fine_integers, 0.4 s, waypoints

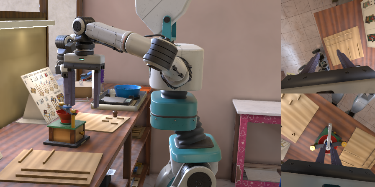R 506 -37 191, -4 -2 -100, -27 96 -1, 20. L 370 370 274, 0 0 -100, 97 -24 0, 75. Base. Camera 170 1712 573, 1 -98 -19, -100 -1 3
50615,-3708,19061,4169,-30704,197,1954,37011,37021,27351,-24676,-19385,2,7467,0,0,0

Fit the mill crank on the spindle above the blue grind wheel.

50634,-3719,18224,4162,-30703,191,816,37008,37034,27369,-24685,-19423,35,7466,-19,-5,0
